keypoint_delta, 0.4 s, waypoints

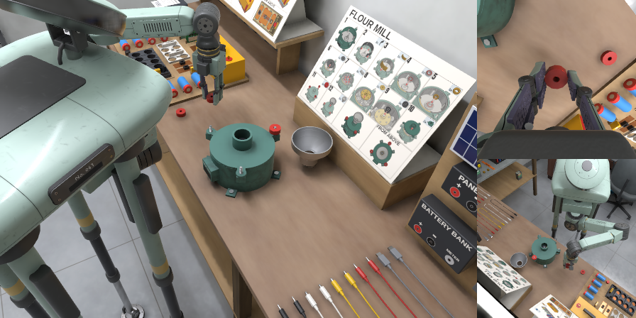R -87 725 988, 0 100 1, -90 -1 43, 32. Base. Camera 1651, 0 71 70, 100 0 0

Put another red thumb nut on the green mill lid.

R526471396474500525529501472 B500500500
